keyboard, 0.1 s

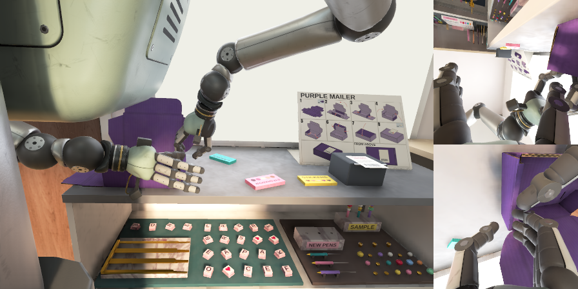R -78 228 689, -32 88 34, -95 -29 -14, 24, tips 0 -22 145, 23 20 146, 0 20 146, -23 20 147. L -62 216 544, 92 21 32, -33 0 94, 126, tips 0 88 138, 23 -87 141, 0 -86 141, -23 -87 141. Base. Camera 1029, 1 28 96, 100 -4 0

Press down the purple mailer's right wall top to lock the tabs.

R> d3 r11 w1 i1 q1 z10 thumb 0 -3 0 index 0 4 0 middle 0 3 1 ring 0 4 0 L> a15 r3 w5 k4 q3 j3 x1 thumb 0 -3 0 index 0 3 0 middle 0 4 0 ring 0 3 0
